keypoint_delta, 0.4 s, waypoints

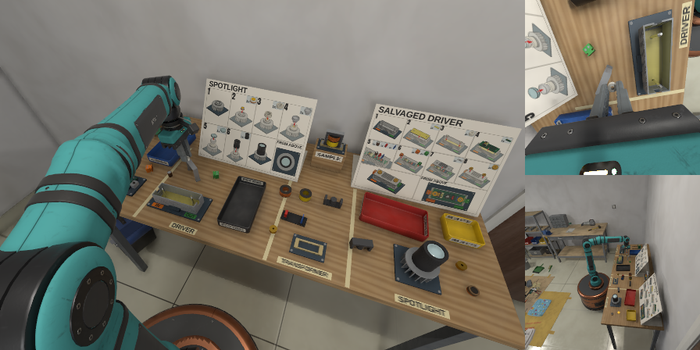R -244 548 601, 10 99 -2, -30 1 -95, 15. Base. Camera 674, 2 73 69, 100 -2 0

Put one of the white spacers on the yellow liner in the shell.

R525521393495499483503499511 B500500500
